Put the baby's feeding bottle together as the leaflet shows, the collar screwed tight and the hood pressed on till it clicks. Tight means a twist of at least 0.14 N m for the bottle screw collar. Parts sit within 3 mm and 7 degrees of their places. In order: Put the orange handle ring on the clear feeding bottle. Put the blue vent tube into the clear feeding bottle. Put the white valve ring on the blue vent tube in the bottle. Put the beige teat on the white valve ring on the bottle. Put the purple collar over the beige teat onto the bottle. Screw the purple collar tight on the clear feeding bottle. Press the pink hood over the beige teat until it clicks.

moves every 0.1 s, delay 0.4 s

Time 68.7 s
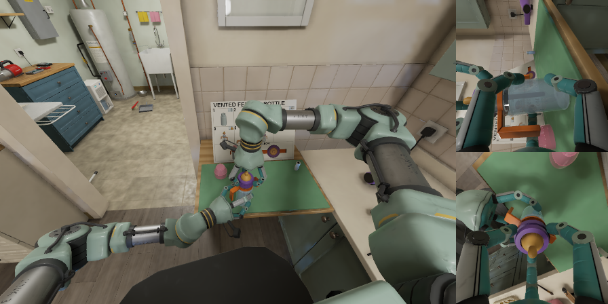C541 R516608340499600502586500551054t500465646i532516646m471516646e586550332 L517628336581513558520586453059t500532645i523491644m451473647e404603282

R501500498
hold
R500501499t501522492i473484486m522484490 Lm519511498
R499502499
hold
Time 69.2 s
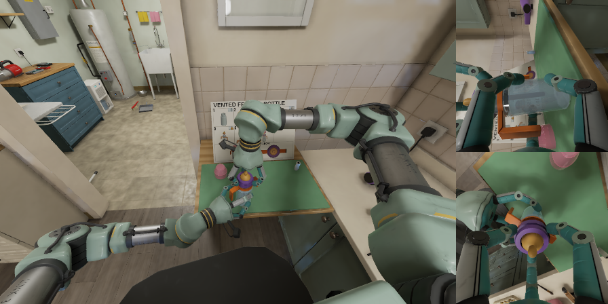C541 R515608341499600502586500551054t500465646i532516646m471516646e585549332 L517628336581513558520586453059t500532645i523491644m451473647e404603282

R499501499
R499500499 Li487495497
R499499501
R499499501
R500498501
R501497501
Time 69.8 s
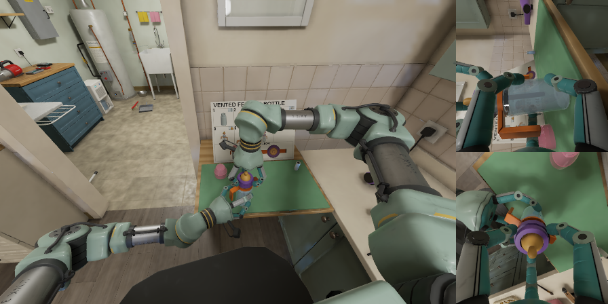C541 R515608341499600501586500551054t500465646i531517646m470516646e585550332 L517628336581513558520586453059t500532645i523491644m451473647e404603282

R501498500
R501497500 Lt500495499i489503496m520510498
R501497499t501523492i475483488m523486490
R501498499
R500499499
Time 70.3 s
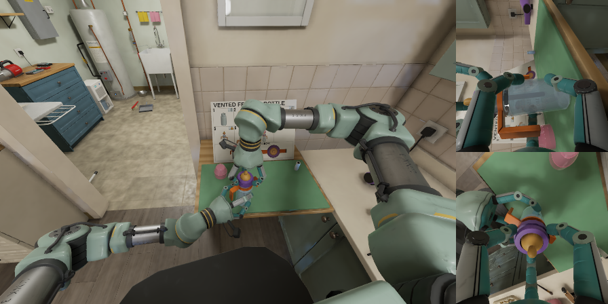C541 R515608341499600501586500551054t500464646i531517645m470515646e585549332 L517628336581513558520586453059t500532645i523490644m450473646e404603282

R500501499 Li489501496
R500502499
R500502499
R500502499
hold
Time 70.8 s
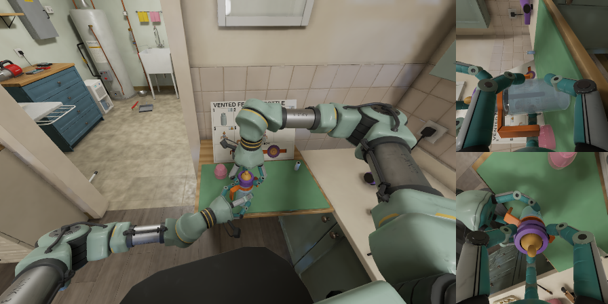C541 R516607341499600501586500551054t500464646i531517645m470515646e586549332 L517628336581513558520586453059t500532645i523492644m451473647e404603282

hold
R499502499 Li489500496
R499501499
hold
Ri475482488m524487490
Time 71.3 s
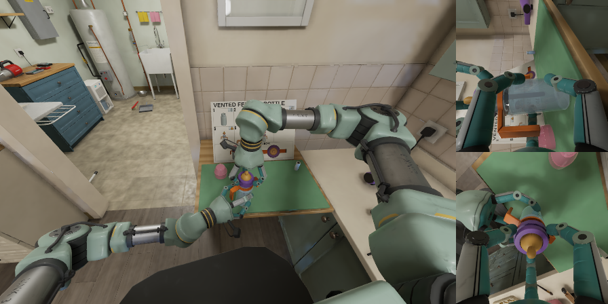C541 R516608341499600501586500551054t500464646i531517645m469515646e586550332 L517628336581513558520586453059t500532645i523492644m451473647e404603283

R500501499499499500500
R500500499498499500500
R500500499497499500500 Lm519511498
R500501499
R500501499
R501500499
R502499499 Li489499496
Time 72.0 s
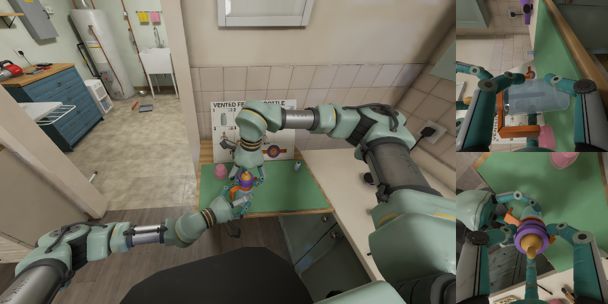C541 R516608341499600500586501551054t500464646i531517645m470516646e586550332 L517628336581513558520586453059t500531645i523492644m451473647e404603283

R502499498
R502498498
R500498498
R499499498
hold
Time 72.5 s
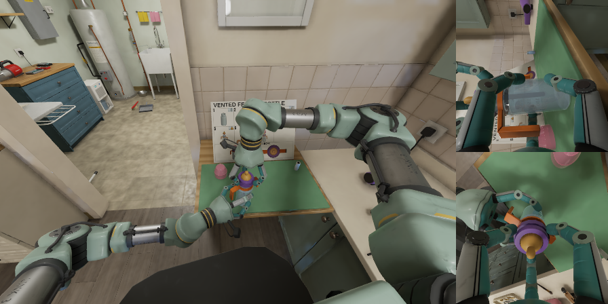C541 R516608341499600498586502552054t500464646i531516645m470516646e586550332 L517628336581513558520586453059t500531645i523492644m451473647e404603283

R499501498
hold
R500502498
hold
R502501498
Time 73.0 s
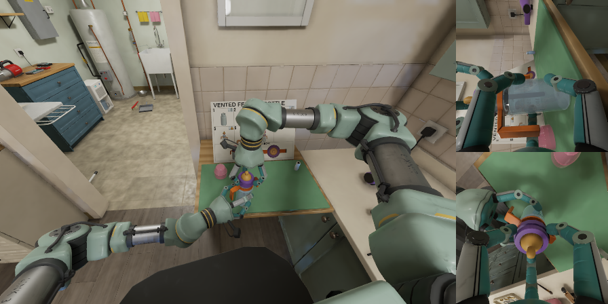C541 R516608341499600498586502552054t500464646i531516645m470516646e586550332 L517628336581513558520586453059t500531645i523492644m451473647e404603282

R502499497
R502499496
hold
R501498497 Li488498496m518512498
R500499498
R499500499i475483489m522486491
hold
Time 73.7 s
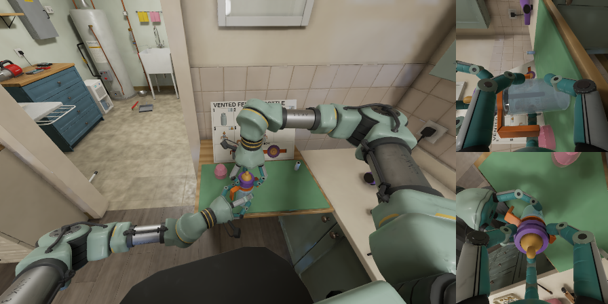C541 R516608341499600498586502552054t500464646i531516645m470516646e586550332 L517628336581513558520586453059t500531645i523492644m451473646e404603282

R499501499
R500501498
R501501497 Li488497497
R501501496
R501500495
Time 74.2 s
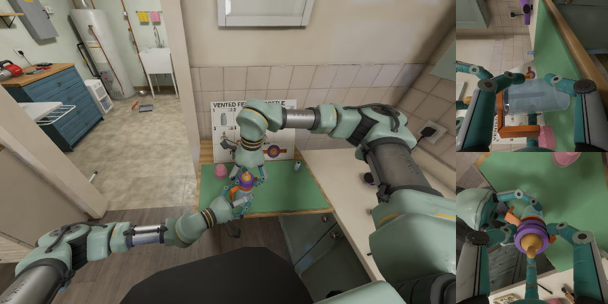C541 R516608341499600498586502552054t500464646i532516646m470516646e586550332 L517628336581513558520586453059t500531645i523492644m451473646e404603282

R499499497
R499500499499501499500
hold
hold
R500501498
hold
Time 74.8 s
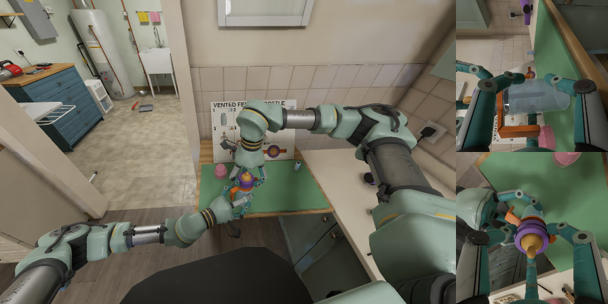C541 R516608340499600499586502552054t500464646i532516646m471516646e586550332 L517628336581513558520586453059t500531645i524492644m451473646e404603283

R499500496
R499499497
R499500497
R499501498
hold
R499502498
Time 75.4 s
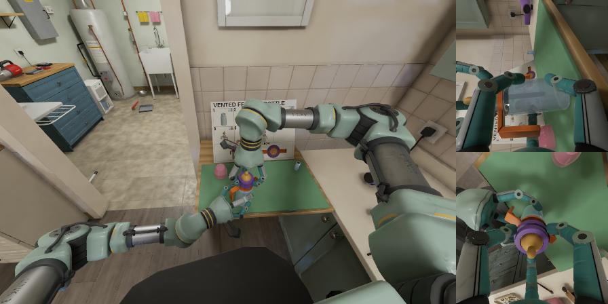C541 R516608341499600498586501551054t500464646i532516646m471516646e586550332 L517628336581513558520586453059t500531645i523492644m451474646e404603282

R499501497
R498500497
R499500498t501524491i474484489m521485491
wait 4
R499499497 Lt500495498i487496496m518512498
R497499497
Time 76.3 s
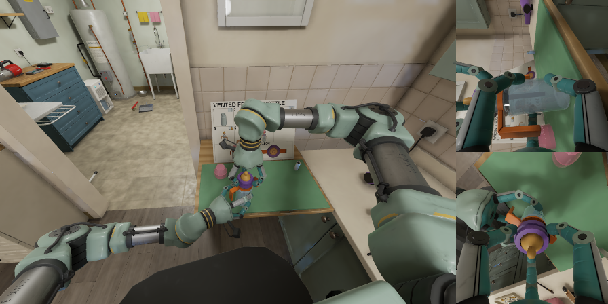C541 R515608341500600498586501551054t500465646i531517646m470516646e585549332 L517628336581513558520586453059t500531645i523492644m451474646e404603282

hold
R498498498
R500498499 Li488496497
R500499499
R500500499
R500501498
R500501498
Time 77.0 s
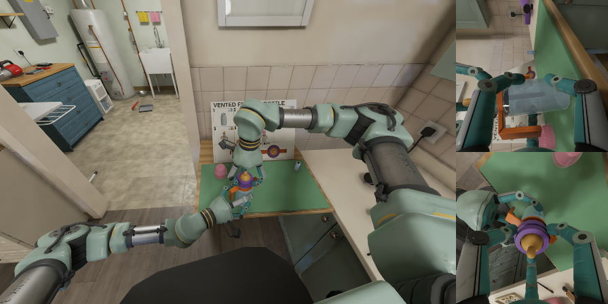C541 R515608340500600498586501551054t500465646i531517646m470516646e585549332 L517628336581513558520586453058t500531644i523492644m450474646e404603282

R499501498t501524491i474482488
hold
R498500499 Lm519511498
R499499500
R500499499
R500500499t501523492
hold
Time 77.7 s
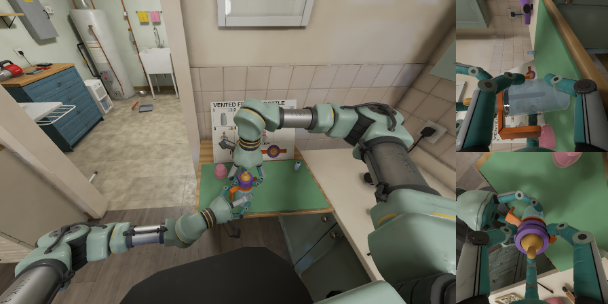C541 R515608341500600498586501551054t500465646i531517646m470516646e585549332 L517628336581513558520586453058t500531644i523491644m450474646e404603282

R499501498
hold
R499500500
R499499501
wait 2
R500498501 Lt500496499i490502496m520509498
hold
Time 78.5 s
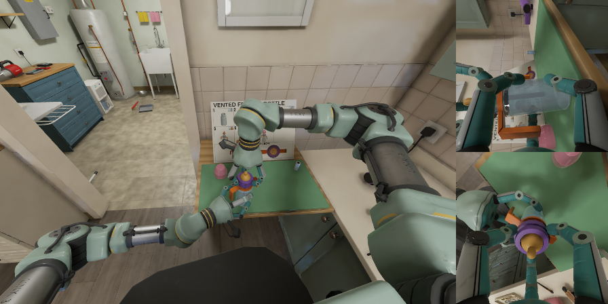C541 R515608341500600498586501551054t500465646i531517646m470516646e585549332 L517628336581513558520586453058t500531644i523491644m450474646e404604282

R502497500
R502497500
R501498500t501523491i475481488m522487490
R500500500
R499501499
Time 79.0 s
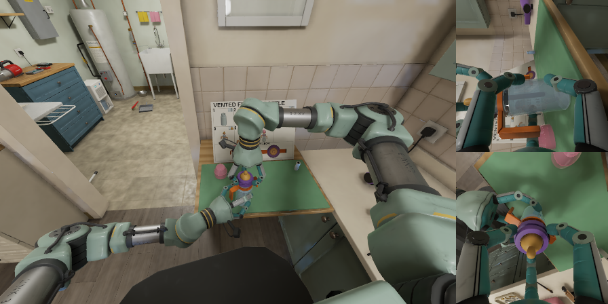C541 R515608341500600498586501551054t500465646i531517646m470516646e585549332 L517628336581513558520586453058t500531644i523491644m450473646e404603282

R499502499
R500502499
R500503499
hold
R500503498
